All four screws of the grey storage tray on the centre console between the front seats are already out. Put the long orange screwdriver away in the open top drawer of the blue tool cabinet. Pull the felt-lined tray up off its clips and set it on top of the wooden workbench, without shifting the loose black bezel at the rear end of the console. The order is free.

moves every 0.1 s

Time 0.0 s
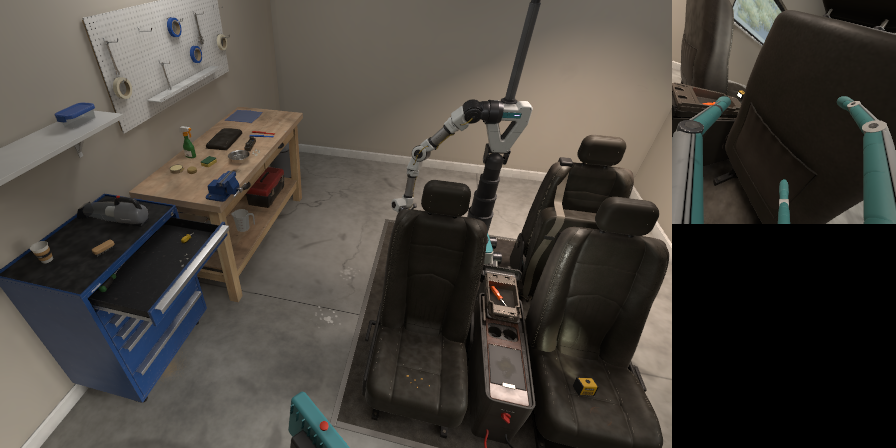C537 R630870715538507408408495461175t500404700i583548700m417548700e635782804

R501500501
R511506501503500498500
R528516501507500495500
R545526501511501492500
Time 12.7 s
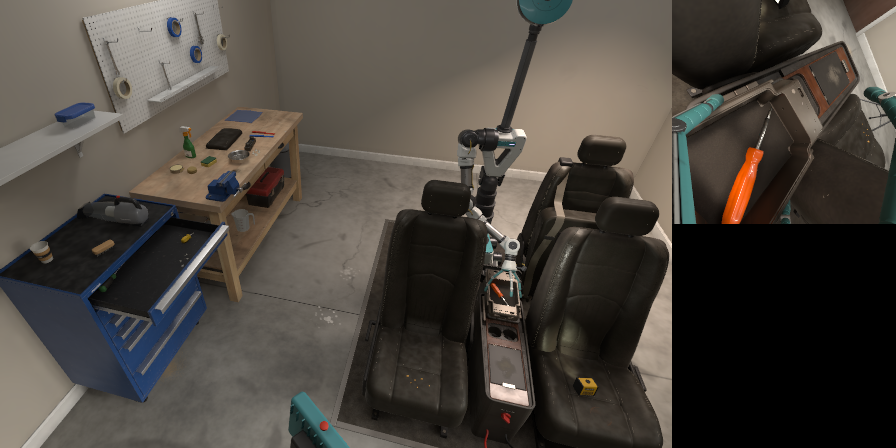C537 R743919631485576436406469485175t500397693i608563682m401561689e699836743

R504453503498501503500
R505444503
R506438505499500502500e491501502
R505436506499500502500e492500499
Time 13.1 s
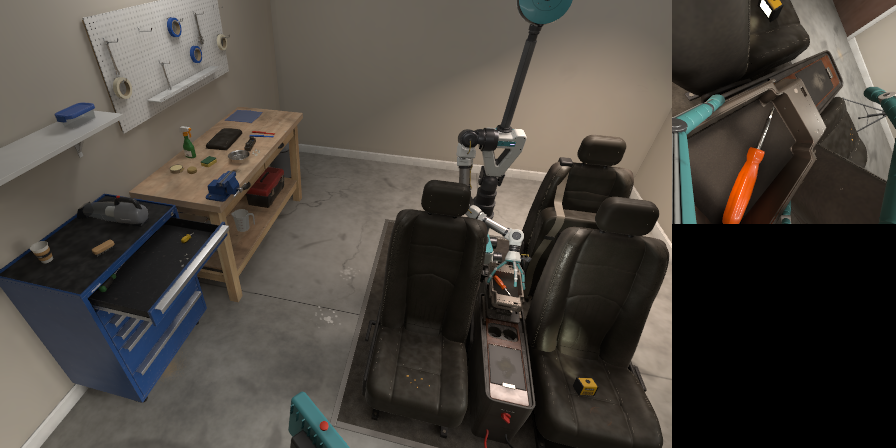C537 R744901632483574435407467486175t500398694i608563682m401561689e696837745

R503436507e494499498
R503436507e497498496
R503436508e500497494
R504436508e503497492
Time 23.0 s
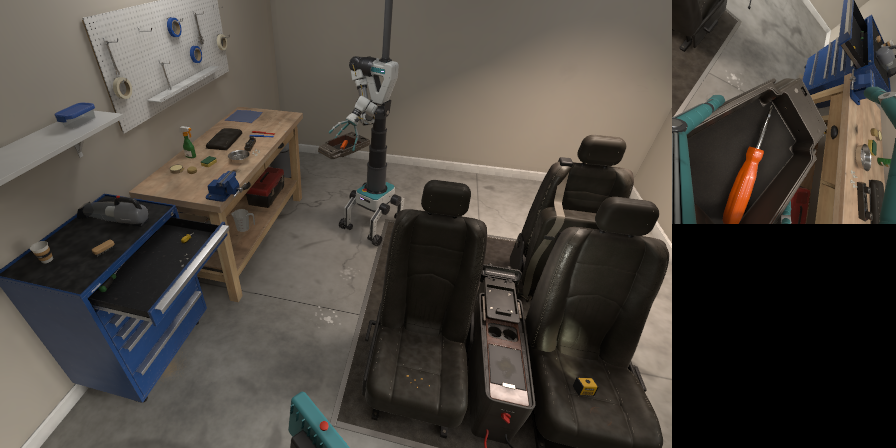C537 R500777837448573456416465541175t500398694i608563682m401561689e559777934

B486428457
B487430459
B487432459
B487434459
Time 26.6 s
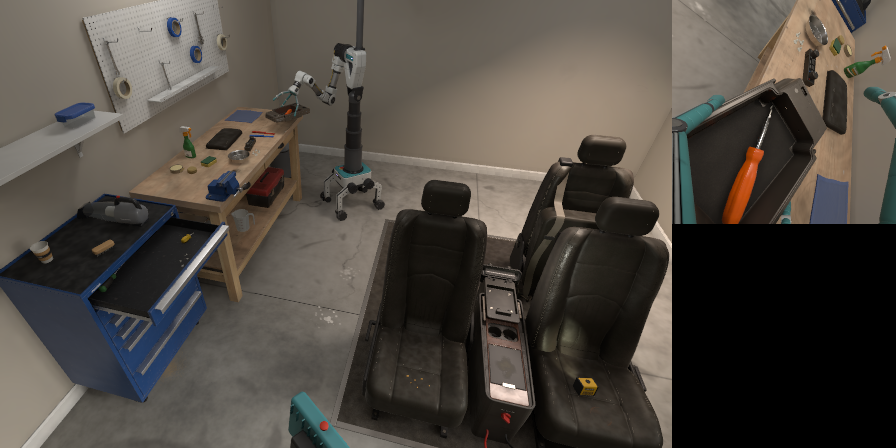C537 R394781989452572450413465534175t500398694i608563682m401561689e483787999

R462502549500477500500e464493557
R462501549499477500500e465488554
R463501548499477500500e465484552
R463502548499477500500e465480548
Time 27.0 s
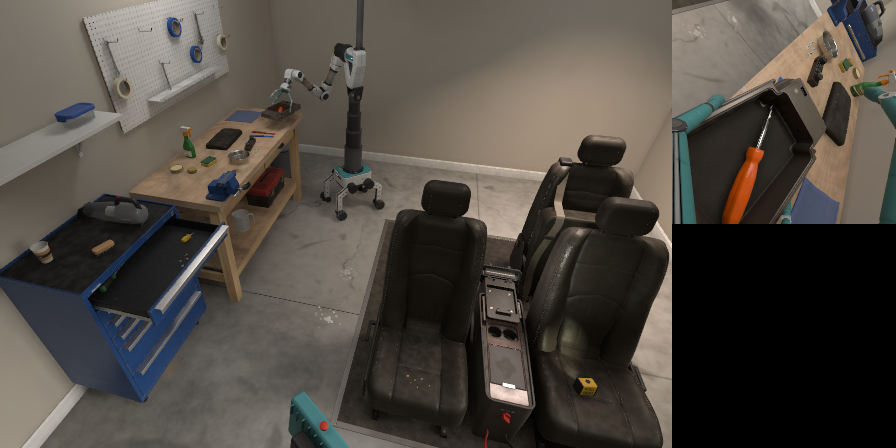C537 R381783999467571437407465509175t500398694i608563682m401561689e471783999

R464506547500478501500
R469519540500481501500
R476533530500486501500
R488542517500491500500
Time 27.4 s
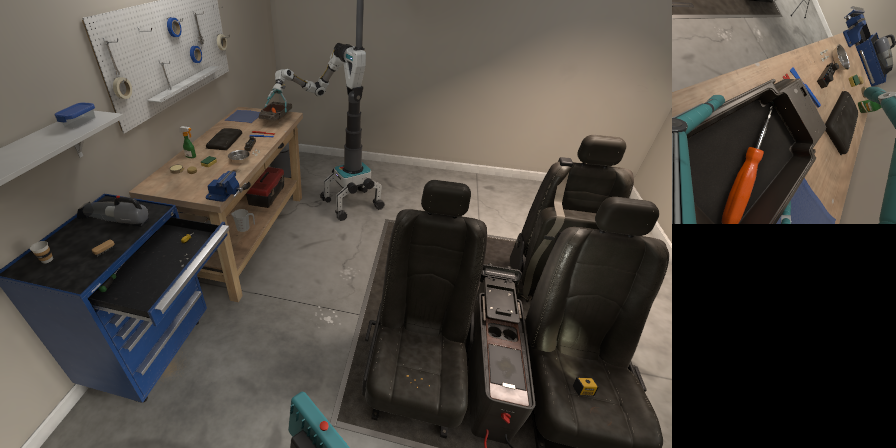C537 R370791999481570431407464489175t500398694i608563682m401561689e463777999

R496540508
R501531501
R503522499
R502514499
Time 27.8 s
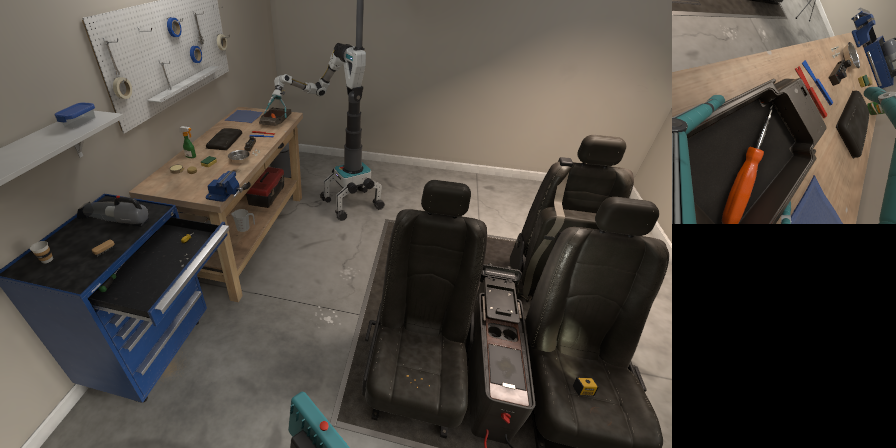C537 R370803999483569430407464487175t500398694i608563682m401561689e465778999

R502509499
R502505500
hold
hold
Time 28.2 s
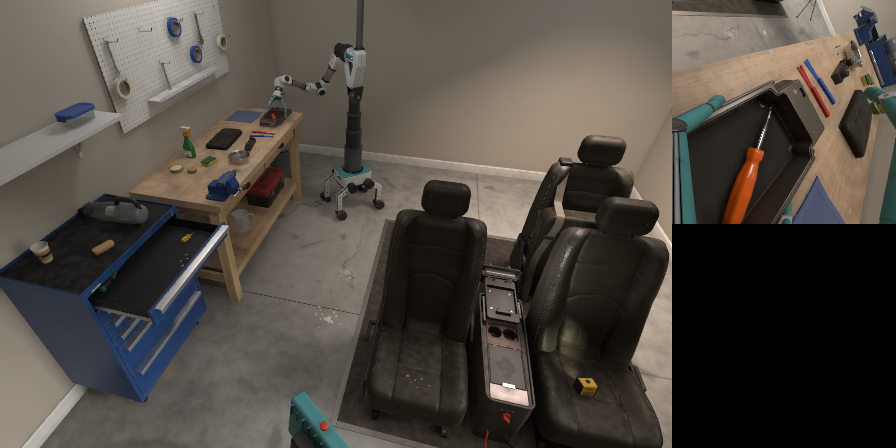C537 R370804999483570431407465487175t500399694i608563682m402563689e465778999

hold
R501503500499500502500t500514505m515486509
R501501500t500505502m504495503
R501500500t500499500m499500500
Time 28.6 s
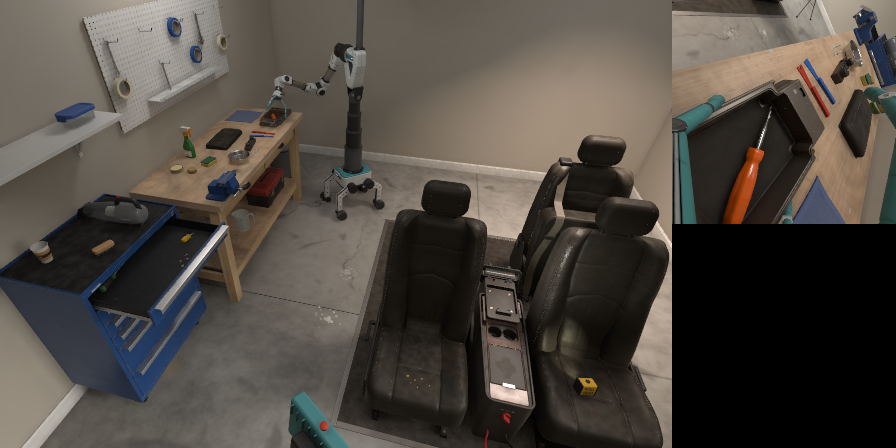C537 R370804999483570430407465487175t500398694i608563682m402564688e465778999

R501497500t500499499m499500499
R502489500t500499498m499500499
R502479501501500501500t500498498m498500498
R501468503504501501500t500490496m494501495
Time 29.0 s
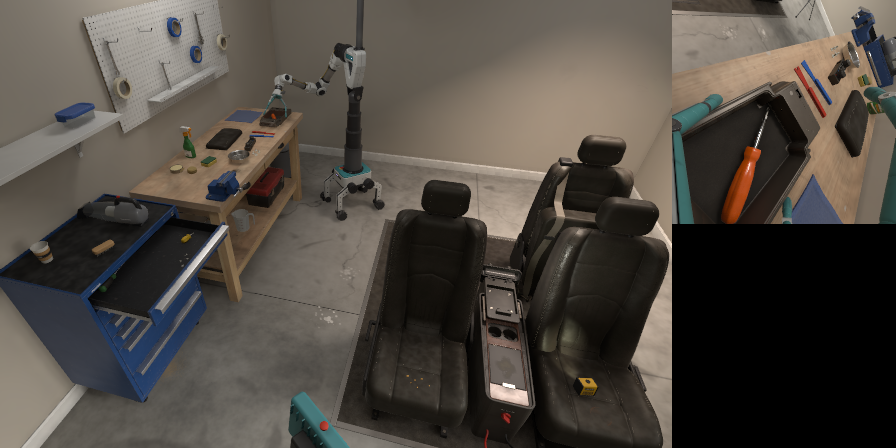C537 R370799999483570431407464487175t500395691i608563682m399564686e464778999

R500464505509501501500t500484493m490502493
R499473507514502501500t500485494m493500496
R498485510518502501500t500491496m497498499
R497495511520502501500t500496498m500498500
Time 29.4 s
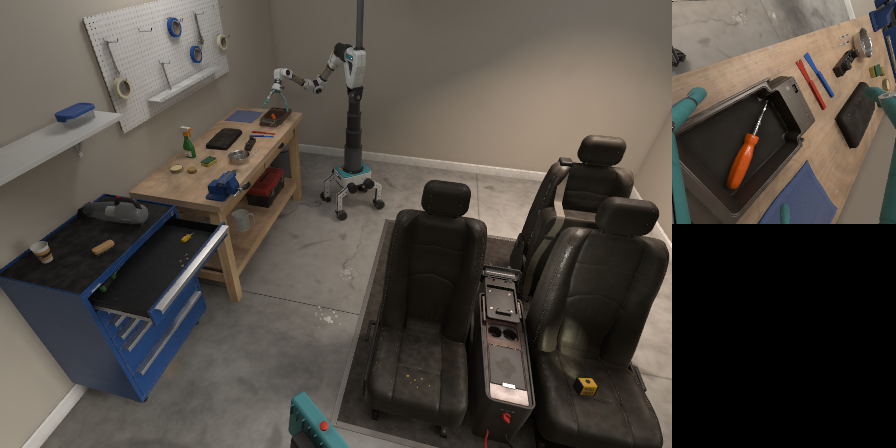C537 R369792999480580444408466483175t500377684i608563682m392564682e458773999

R496498512521502502500
R497500512522503502500t500499499m500499500
R497500512522503502500
R497500512522503501500
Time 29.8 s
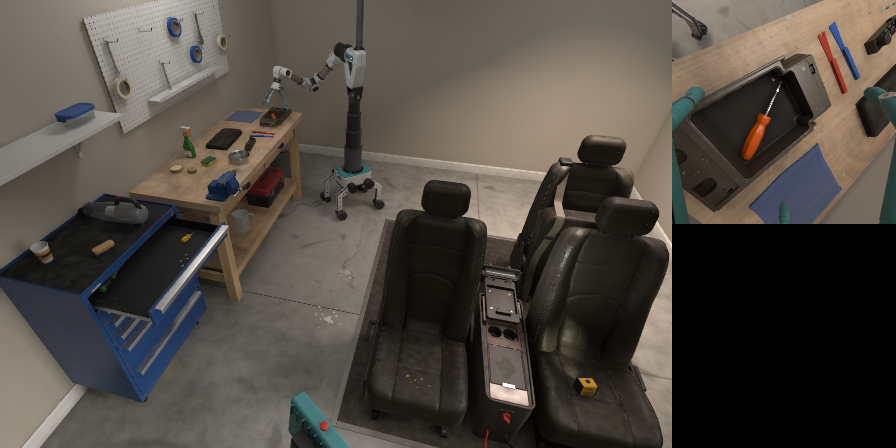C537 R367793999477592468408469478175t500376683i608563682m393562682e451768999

R497500512521503501500
R497501512521503501500
R497501511520502502500
R498500510518502502500
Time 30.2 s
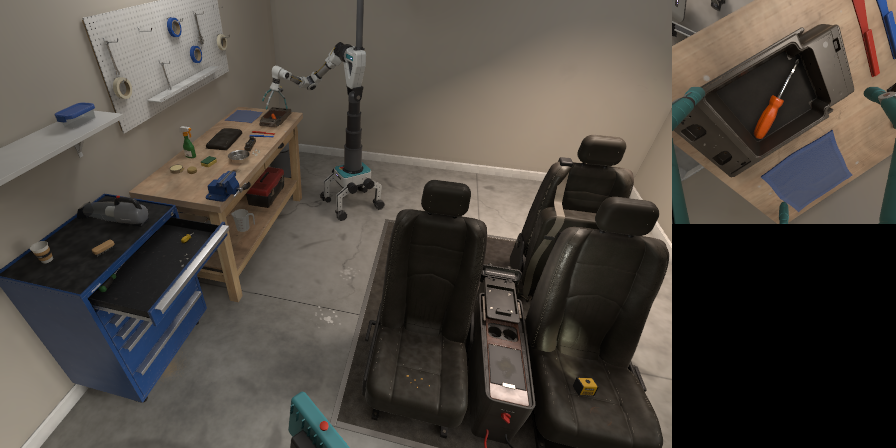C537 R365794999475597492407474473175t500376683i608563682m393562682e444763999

R499500508515502501500
R500499505
hold
R501499501501500500500
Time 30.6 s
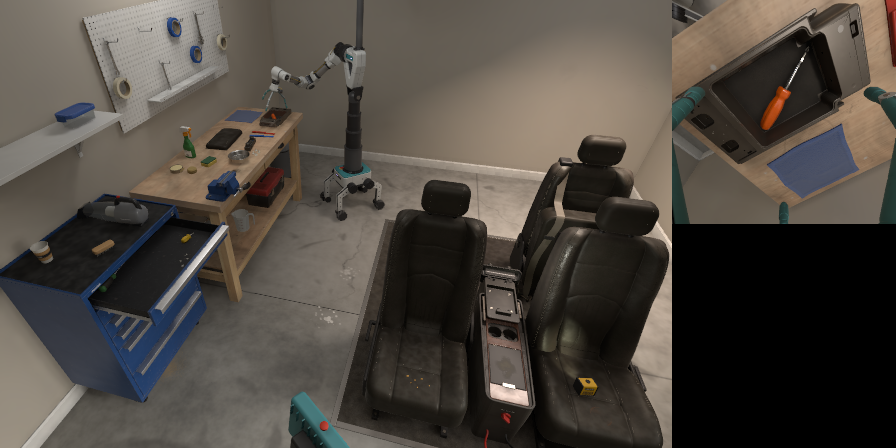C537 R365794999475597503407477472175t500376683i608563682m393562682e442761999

hold
hold
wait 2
R502497499
hold
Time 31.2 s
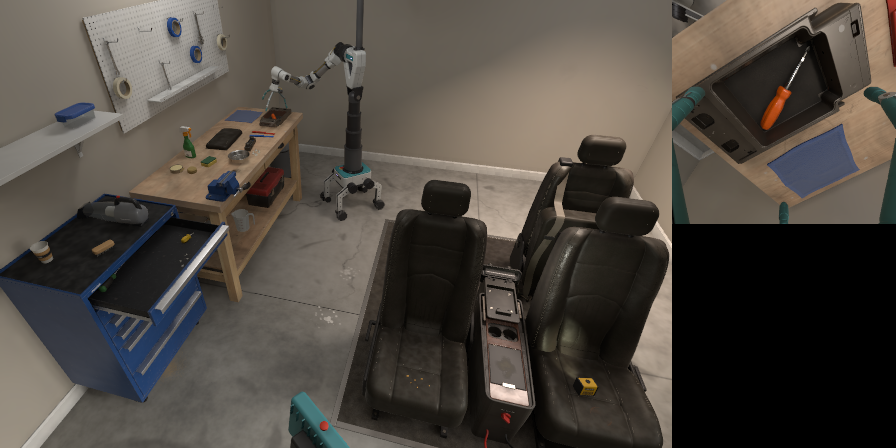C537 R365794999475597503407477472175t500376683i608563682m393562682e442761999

R502497499
hold
hold
Rt500525512i493496508m507496508
Ri485491511m517490511
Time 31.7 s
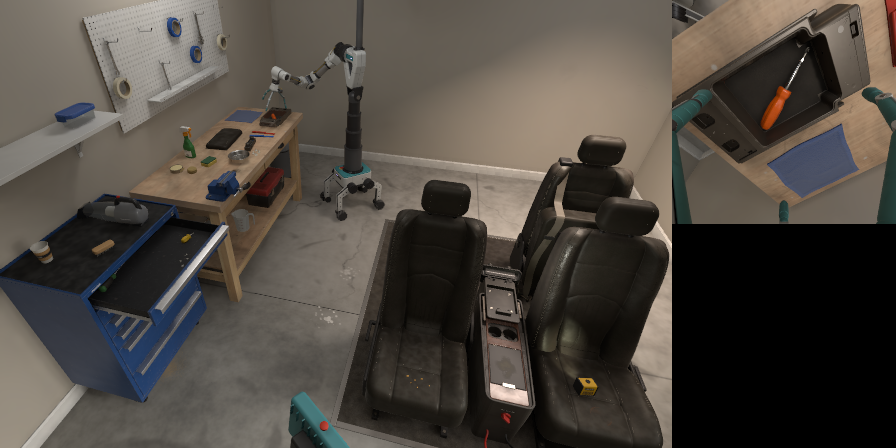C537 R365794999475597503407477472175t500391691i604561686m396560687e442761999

Rt500526510i478487512m522487512
Rt500527507i478487510m523487510
Rt500527506i477487508m523487508
Rt500527505i477486507m523487507
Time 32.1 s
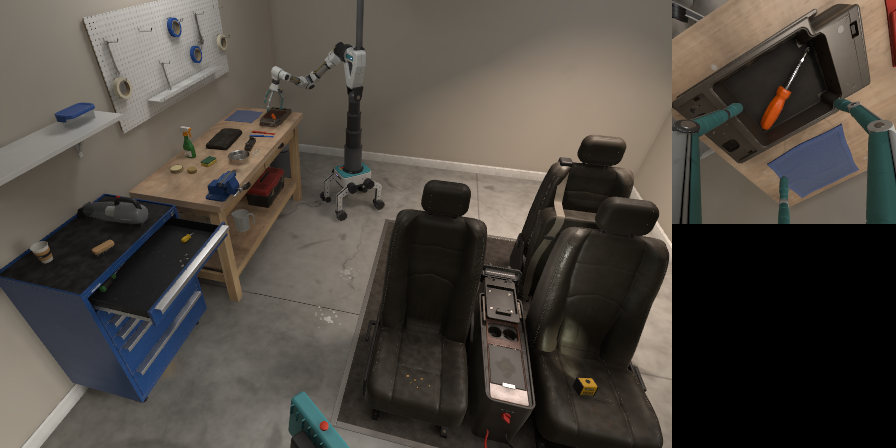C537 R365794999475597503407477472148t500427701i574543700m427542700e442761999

Rt500527502i477486505m524487505
Rt500524500i476486503m524487503
Rt500518498i476487501m524486501
Rt500512497i480489499m519489499
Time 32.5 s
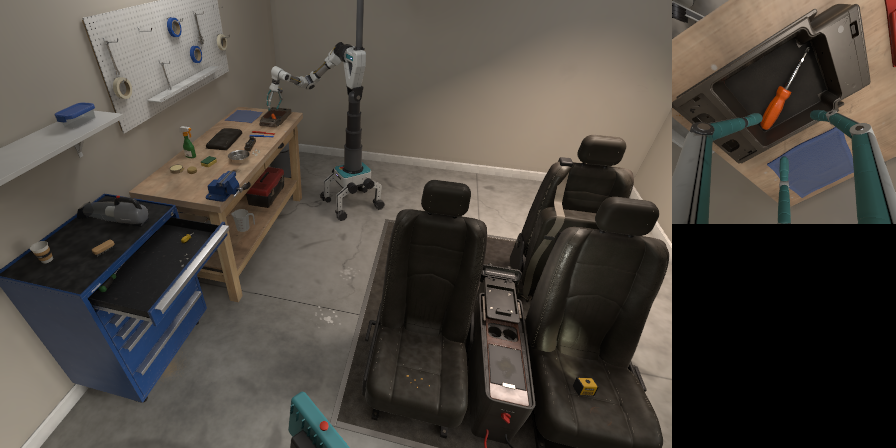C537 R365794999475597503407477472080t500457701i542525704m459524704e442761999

Rt500507498i485491498m514492498
Ri489494497m510494497
Ri492495497m507495497
R502500499
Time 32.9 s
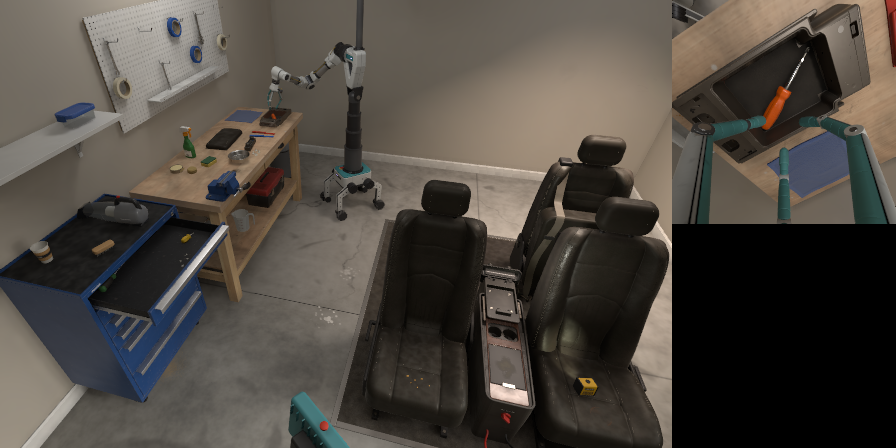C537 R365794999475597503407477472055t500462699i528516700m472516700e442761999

R501512499m502499499
R501526499501499500500
R501539500
R501544499
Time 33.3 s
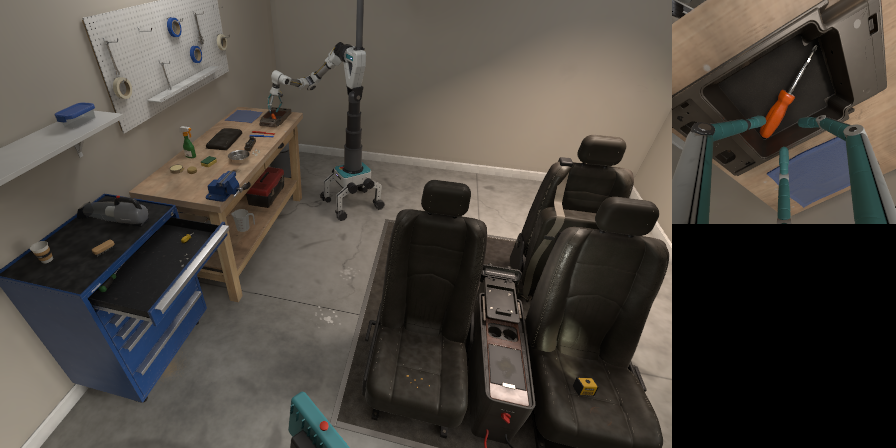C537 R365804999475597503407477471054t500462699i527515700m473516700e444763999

R501539499
R501531499500499500500
R501517499
hold
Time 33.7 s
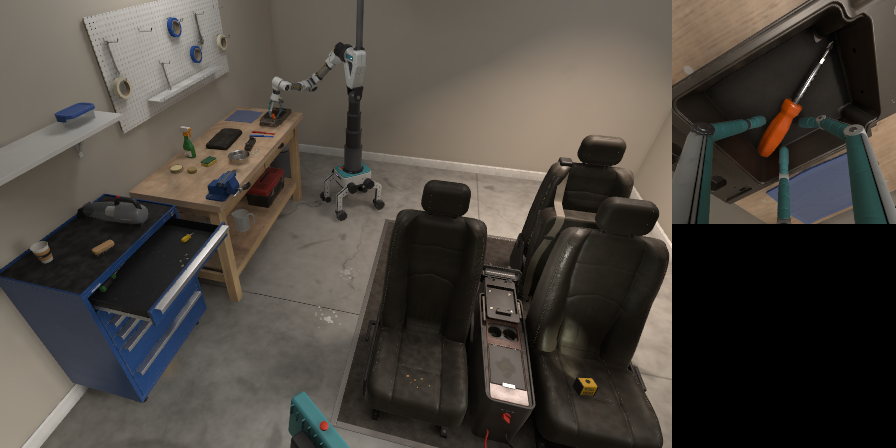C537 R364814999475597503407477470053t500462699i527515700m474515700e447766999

Rm499501500
hold
Rm498502500
Rt500512500i490494500m499501500
Rt500509502i492495502m510494500
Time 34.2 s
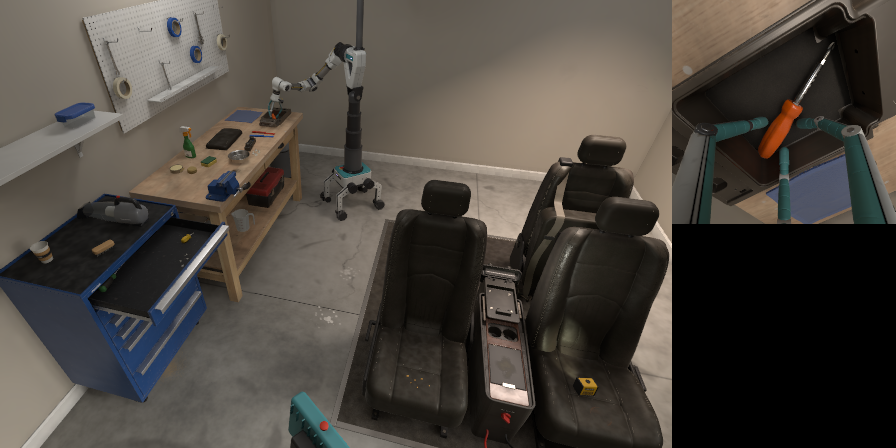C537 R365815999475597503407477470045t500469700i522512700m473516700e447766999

Rt500509501i492495501m507496502
Rt500511500i490494500
Rt500512499i489494499m501499502
Rt500512499i488492498
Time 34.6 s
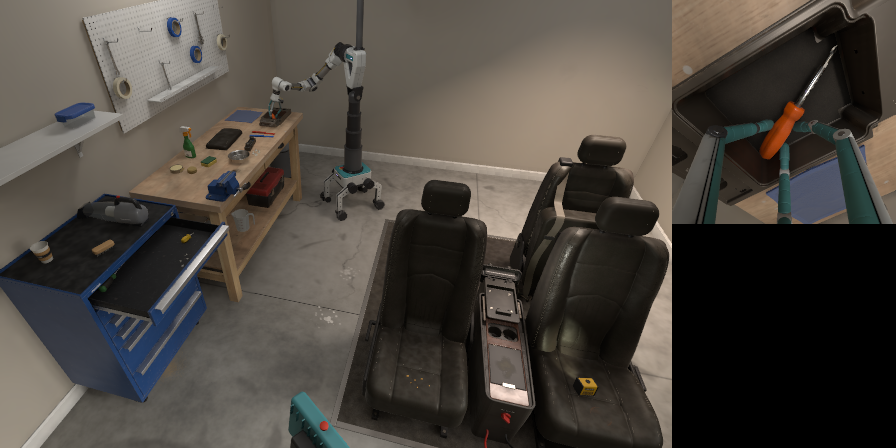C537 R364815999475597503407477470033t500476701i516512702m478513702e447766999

Rt500513498i489490497m503498500
Ri491489497m503497499
Rt500511498i492488497
hold
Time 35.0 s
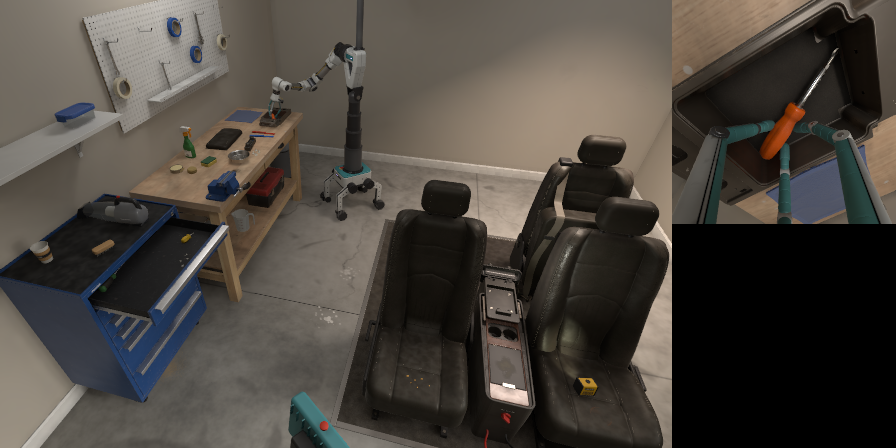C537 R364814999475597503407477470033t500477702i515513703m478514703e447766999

Ri492488497
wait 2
R502487500
R502473500
R502457498499501501500
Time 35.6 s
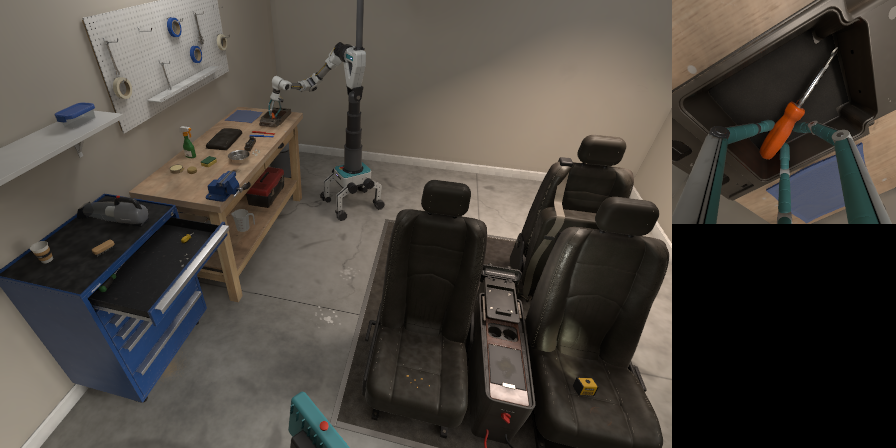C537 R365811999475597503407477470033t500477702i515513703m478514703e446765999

R505448496498502502500
R508442492496503505500
R512442488493504507500
R517446484490505510500
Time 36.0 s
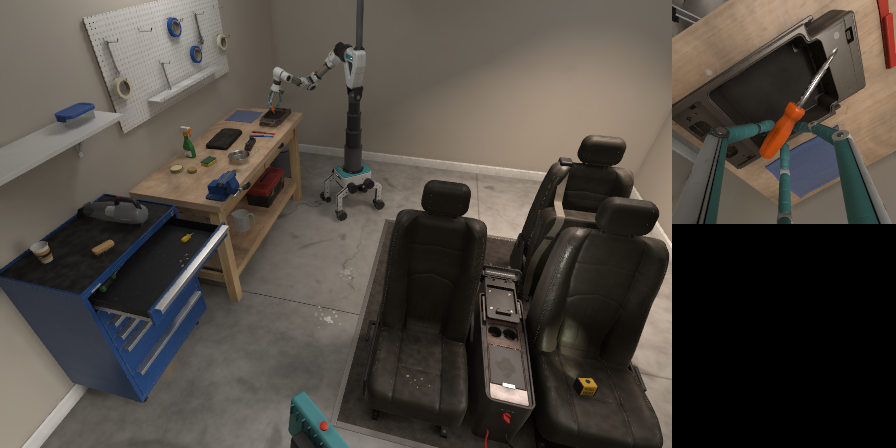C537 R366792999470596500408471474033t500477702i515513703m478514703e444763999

R520451482488506512500
R522456480487507513500
R522458479487507513500
R522461478487507513500
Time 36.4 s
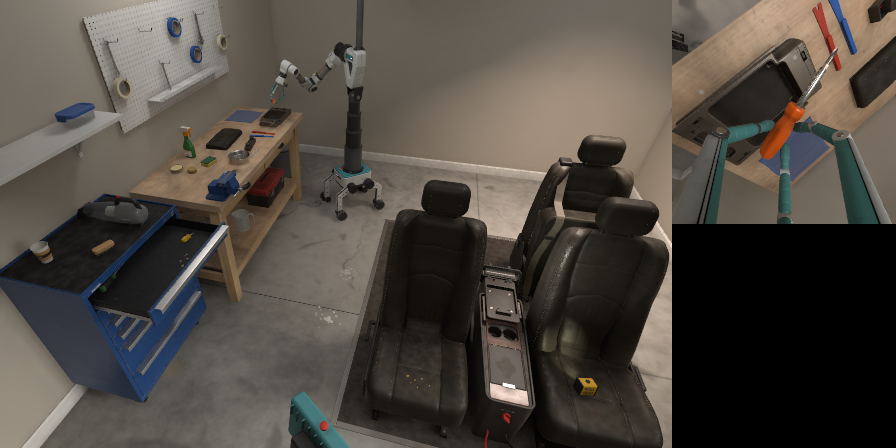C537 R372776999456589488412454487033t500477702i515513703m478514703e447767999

R521462479487507512500
R518467481489506511500
R515473485491505509500
R510483490494503506500
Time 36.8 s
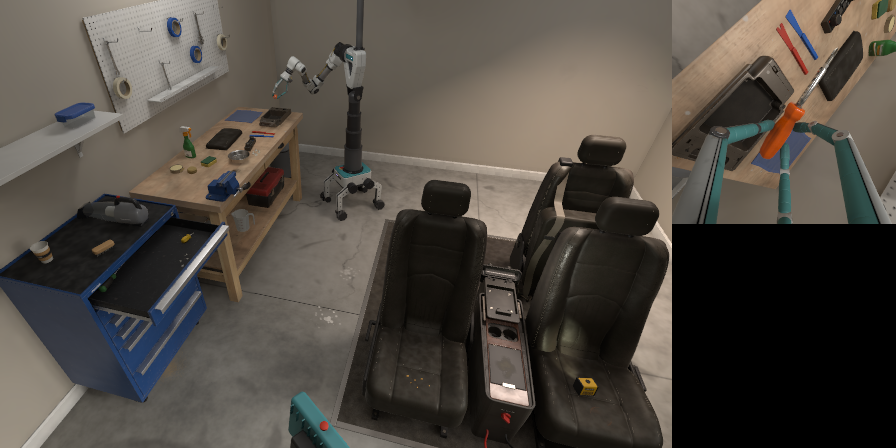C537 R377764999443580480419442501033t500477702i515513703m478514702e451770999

hold
hold
hold
hold
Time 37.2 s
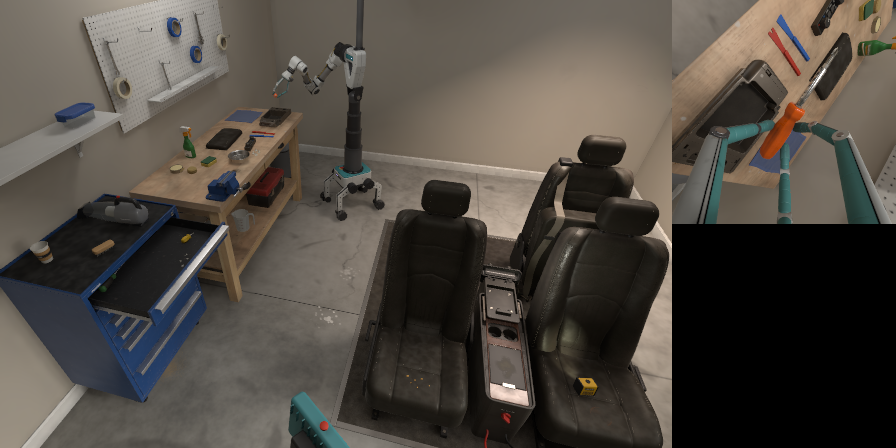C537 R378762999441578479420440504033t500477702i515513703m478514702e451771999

B501501500
B503502501
B505504501
B508507502
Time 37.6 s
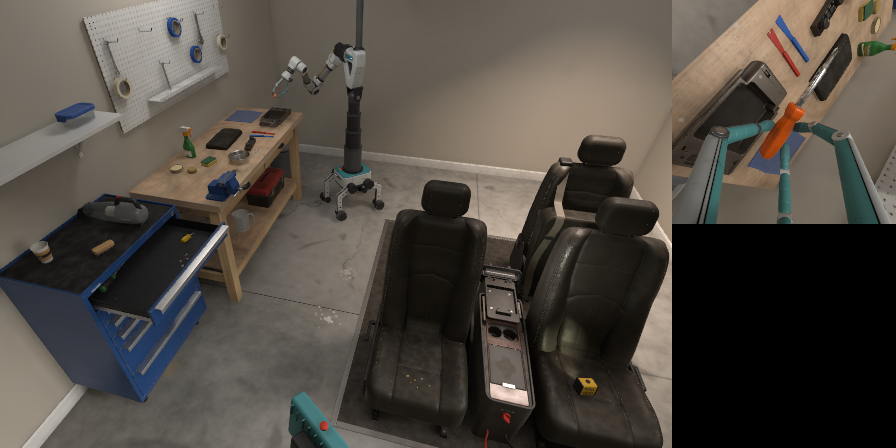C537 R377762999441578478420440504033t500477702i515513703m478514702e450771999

B512510503
B515513504
B518515504
B520517504
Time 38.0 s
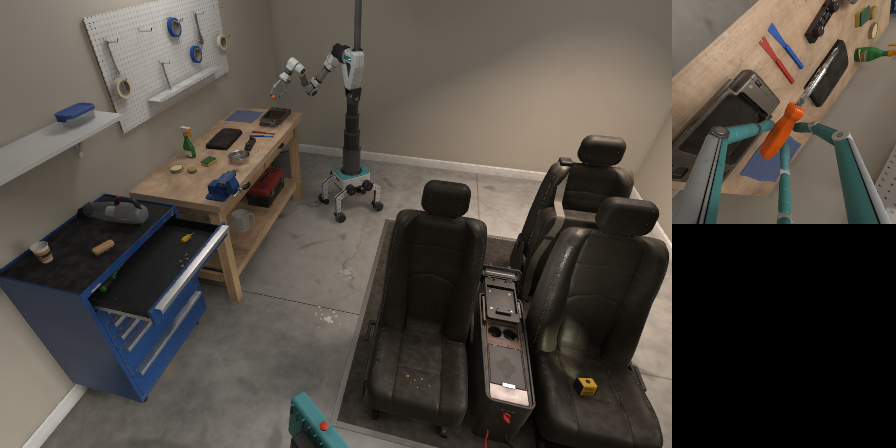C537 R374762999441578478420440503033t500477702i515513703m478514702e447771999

B523519505
B526521506
B529524507
B531526508
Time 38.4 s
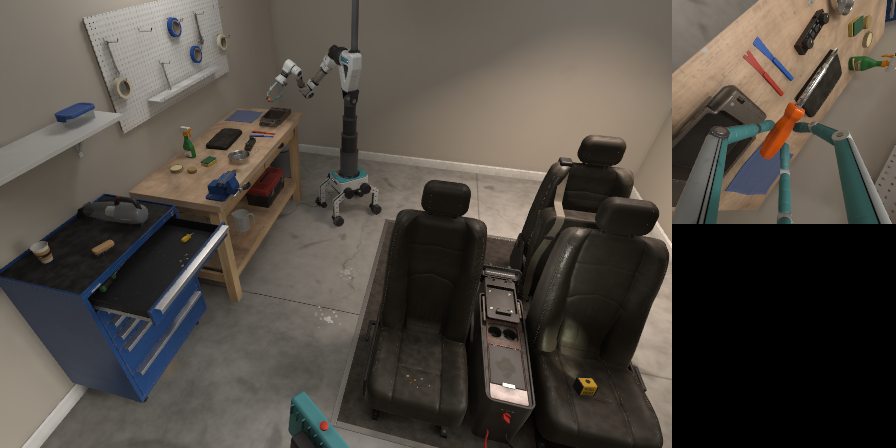C537 R368762991441578477420440501033t500477702i515513703m478514702e440771999

B533528508
B535530509
B538533509
B541534510
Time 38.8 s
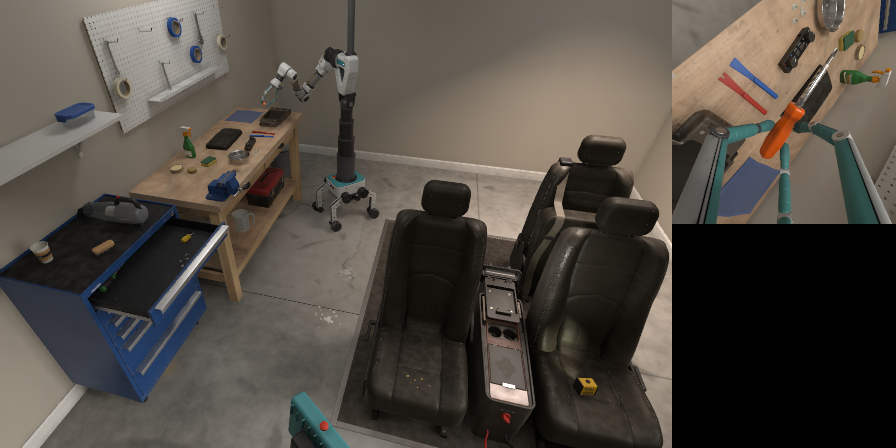C537 R362762968442578475420440499033t500477702i515513703m478514702e432771999

B543536510
B544537511
B546539511
B548541512
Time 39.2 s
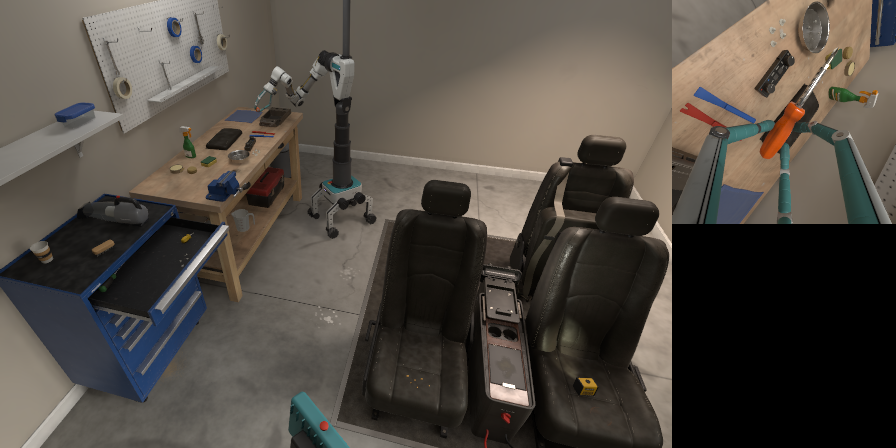C537 R354762939443578473420440496033t500477702i515513703m478514702e421771999

B550542512
B551543512
B553545512
B554546513
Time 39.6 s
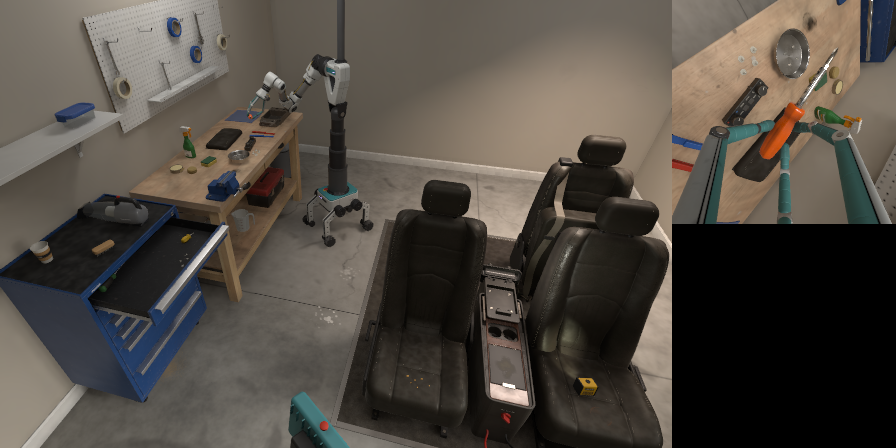C537 R346762905444578471420440493033t500477702i515513703m478514702e411771988

B555547514
B555548514
B557548513
B558548514
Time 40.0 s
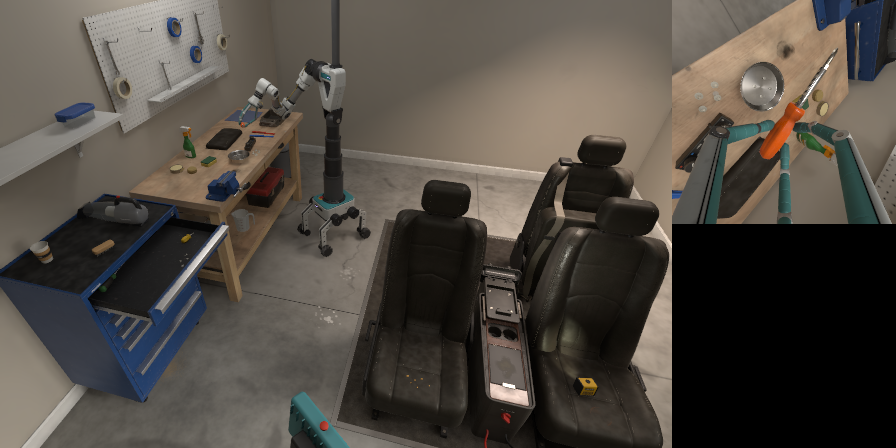C537 R339762868445578469421440490033t500477702i515513703m478514702e400771954

B558549514
B558550514
B558550514
B558550514
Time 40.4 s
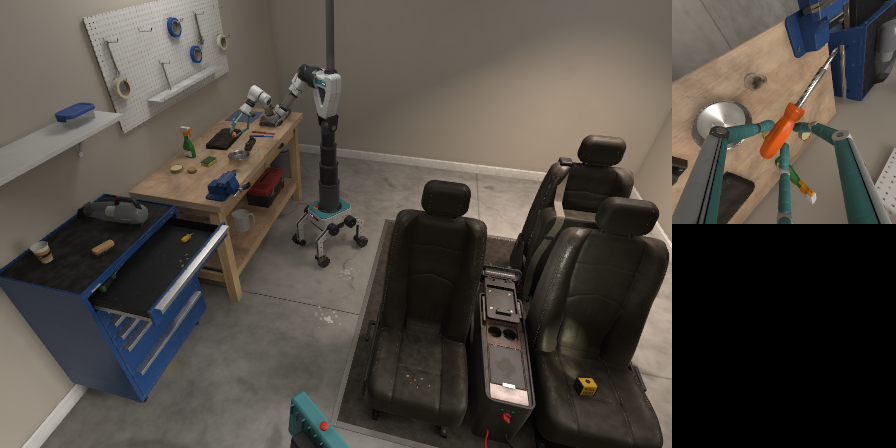C537 R333762830447578467421440487033t500477702i515513703m478514702e391771918

B558550514
B559550514
B558549514
B558549514
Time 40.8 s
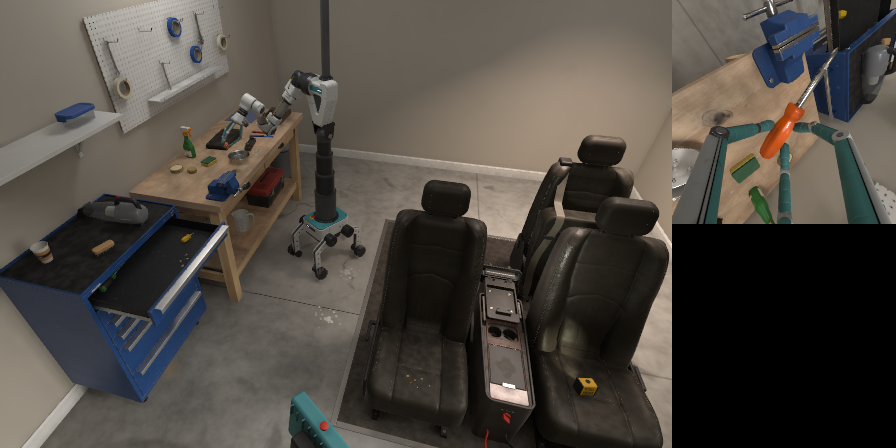C537 R329762791448578464422440483033t500477702i515513703m478514702e383771882

B557548514
B556548514
B555547514
B554546513
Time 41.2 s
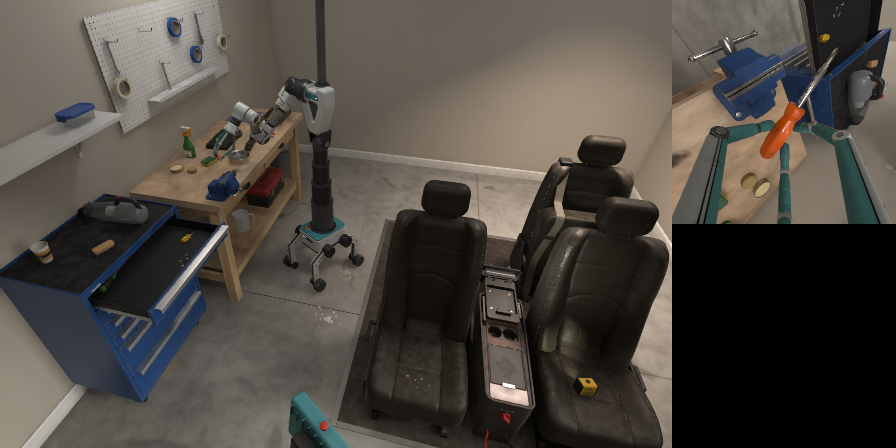C537 R327762753450578462422440480033t500477702i515513703m478514702e377771846

B553545512
B551544512
B550542512
B548541512
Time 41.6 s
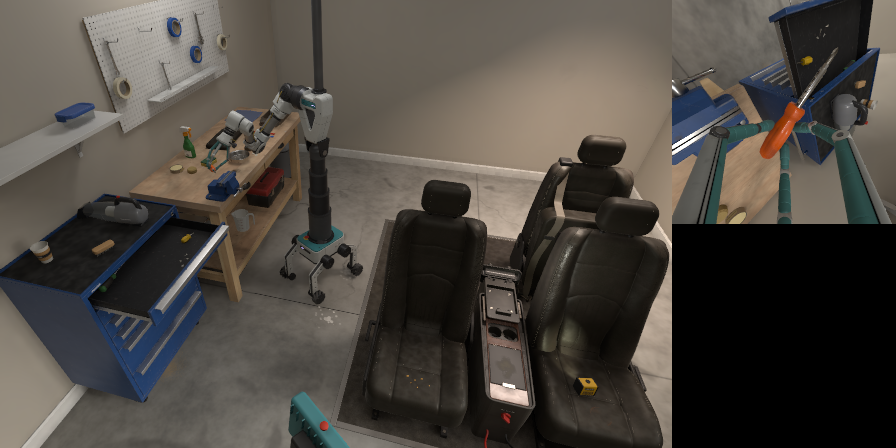C537 R326762719451578461423440477033t500477702i515513703m478514702e373771814

B547540512
B545538511
B543536510
B540534510
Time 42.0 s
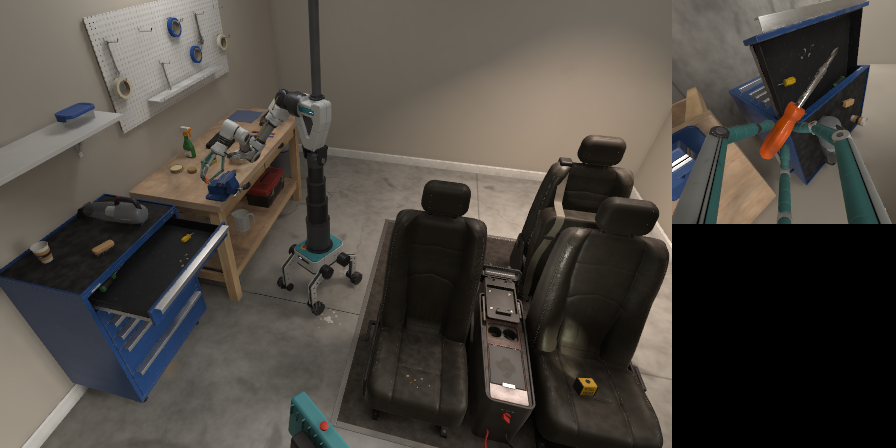C537 R327762689452578459424440475033t500477702i515513703m478514702e370771785

B538532509
B536531509
B534529508
B532527508
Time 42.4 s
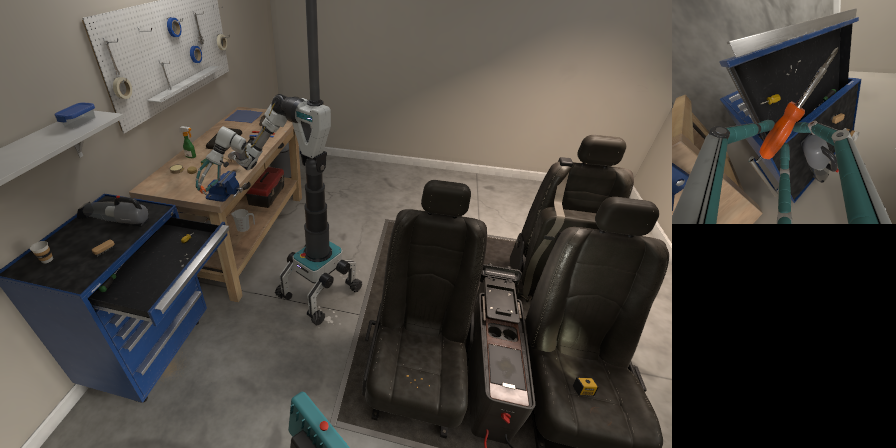C537 R328762666453578458425440473033t500477702i515513703m478514702e369771762

B529524507
B526522506
B523519505
B521517505
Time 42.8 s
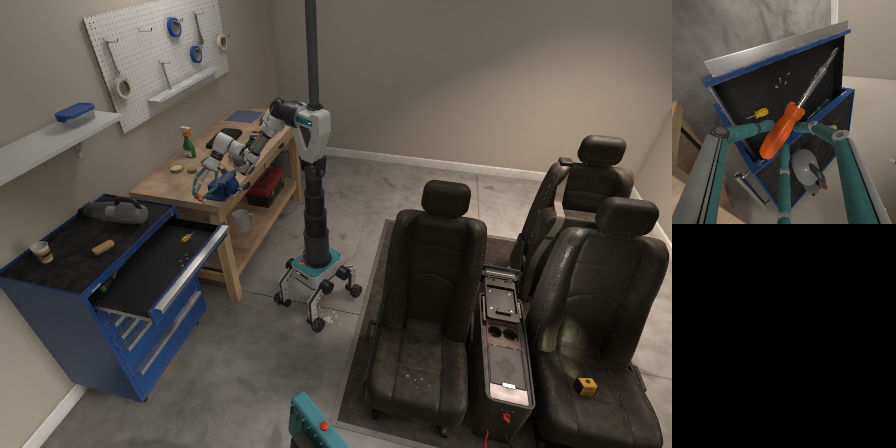C537 R329762649454578457425440472033t500477702i515513703m478514702e368771745

B518515505
B515513504
B512510503
B510508502
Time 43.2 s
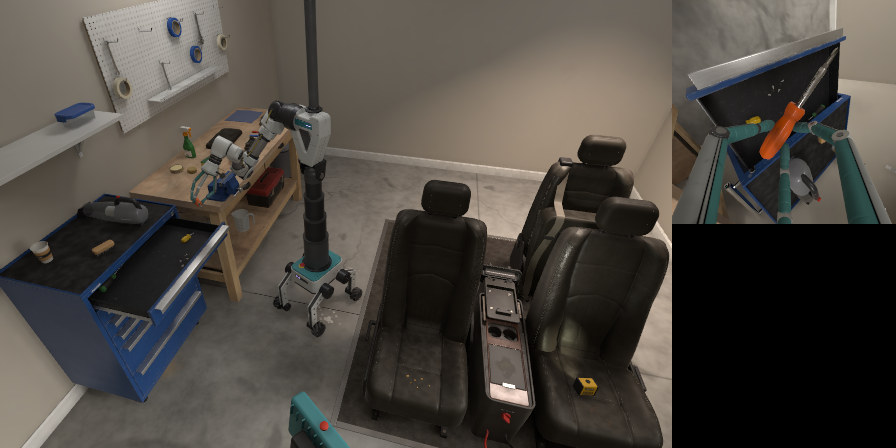C537 R330762639455578456426440471033t500477702i515513703m478514702e368771735

B507505501
hold
hold
hold
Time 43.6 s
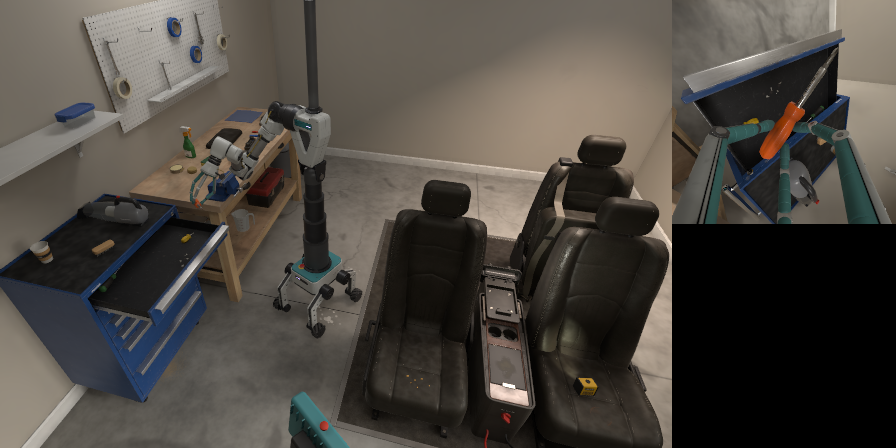C537 R329762638455578456426440471033t500477702i515513703m478514702e367771733

hold
hold
hold
hold
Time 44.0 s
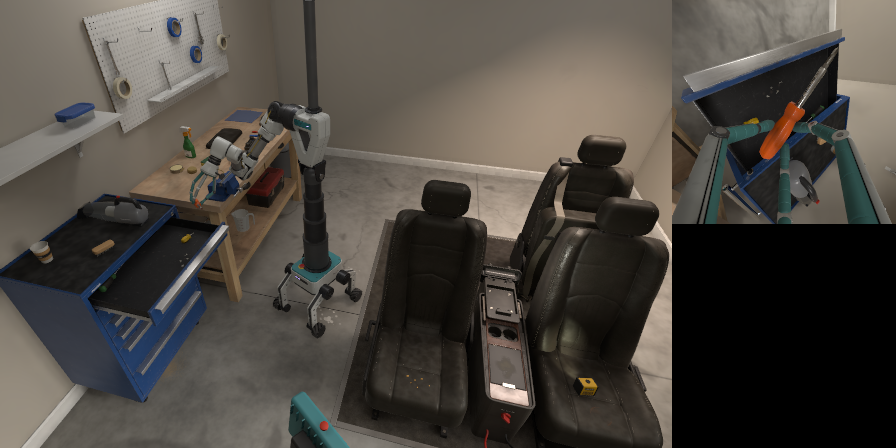C537 R329762638455578456426440471033t500477702i515513703m478514702e367771732

hold
hold
R492504494502502499500
R481511487504504497500
R468519479507506495500
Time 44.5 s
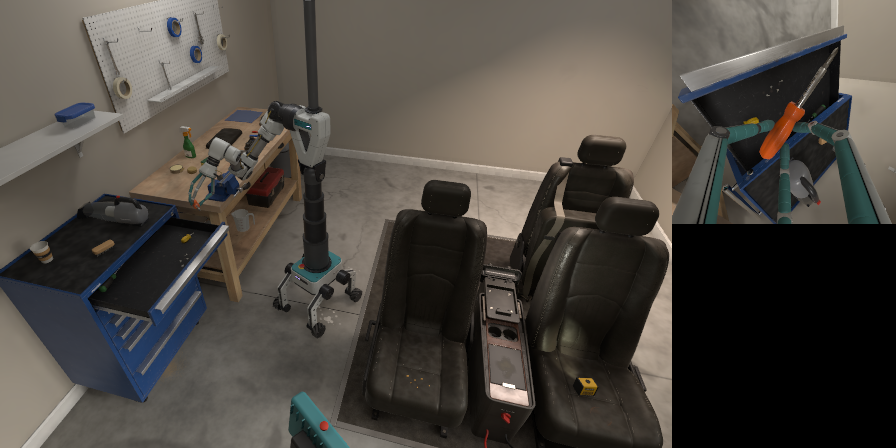C537 R327763636455579459424442471033t500477702i515513703m478514702e367770730

R460524474508508493500
R455525472509509493500
R453526471509509492500
R452527471510509493500
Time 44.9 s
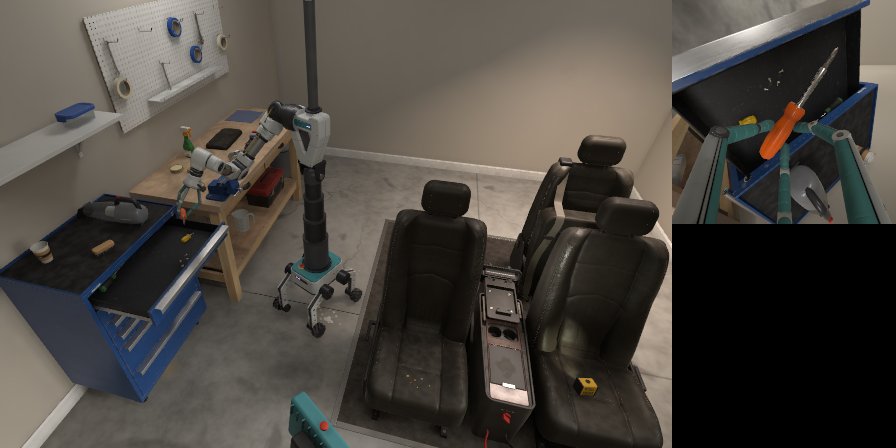C537 R311773628459587473416452473033t500477702i515513703m478514702e363763719

R453529471510509492500
R459535474510510492500
R466542478510510492500
R478551486509510493500
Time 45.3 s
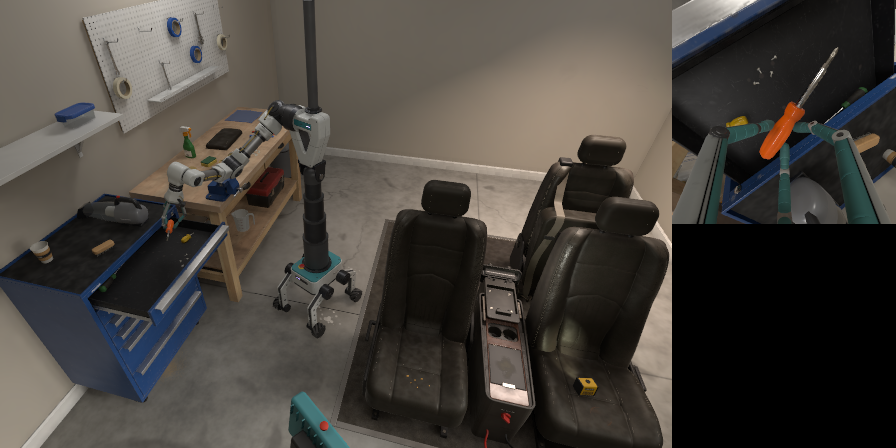C537 R296787619467594489409465478033t500477702i515513703m478514702e361750703

R489557492509509494500
R497559497507507495500
R501557499505505497500
R501548500
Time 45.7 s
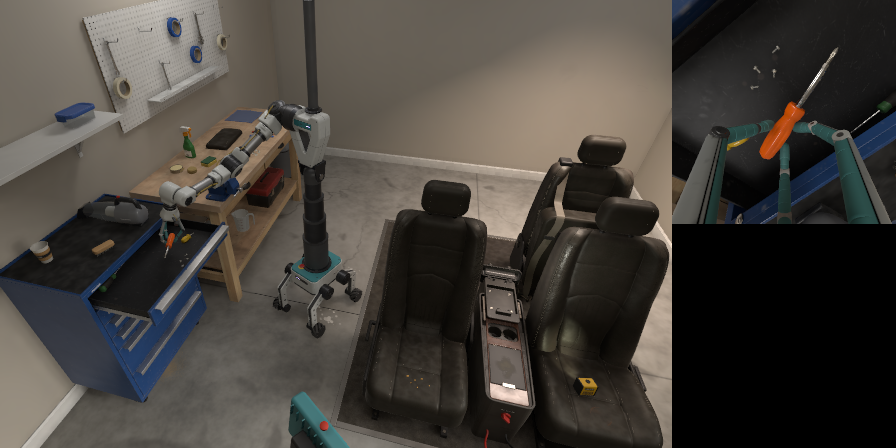C537 R293808618473596501405474484033t500477702i515513703m478514702e365743692

R502539501
R502526501
R502518501
R502512501
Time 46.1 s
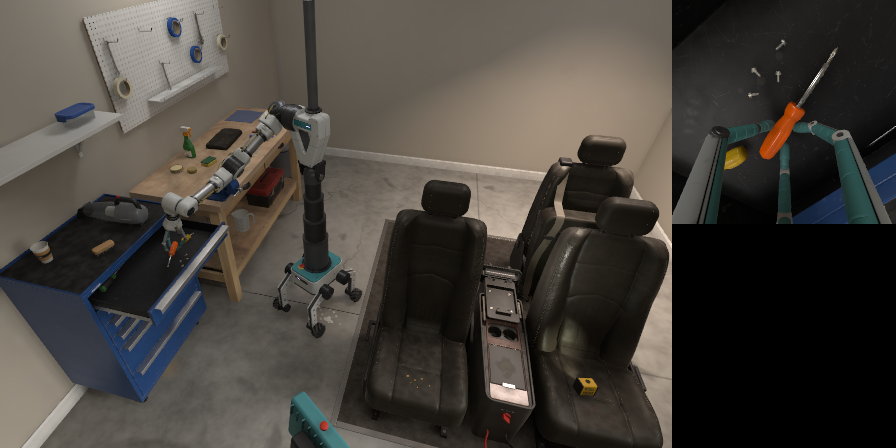C537 R293820618473596502405474485033t500477702i515513703m478514702e367744690

R502509501
hold
hold
hold
